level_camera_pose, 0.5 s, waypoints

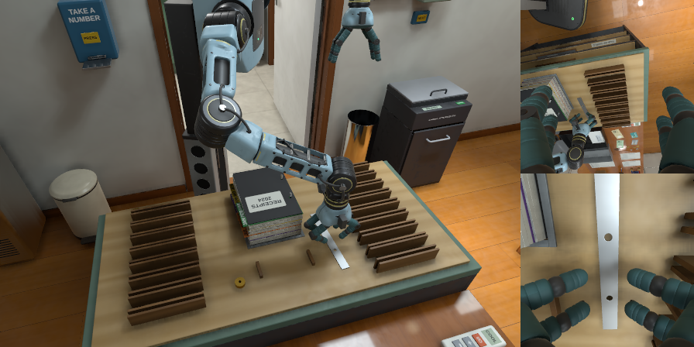R 177 734 593, 0 100 0, 96 0 29, 33, tips 19 -24 110, 19 25 109, -19 25 110, -19 -25 109. L 275 396 998, 1 97 -23, 100 0 6, 112, tips 19 66 131, 19 -66 131, -19 -66 131, -19 66 131. Base. Camera 768, -1 65 76, 100 2 0
R544683398500600500596500529033t500500500i500500500m500500500r500500500 L569599500501597477600500506112t500500500i500500500m500500500r500500500 B500500500

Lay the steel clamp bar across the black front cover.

R544691399500600500595500531034i500501499m500500499 L569599500501597477600500507112
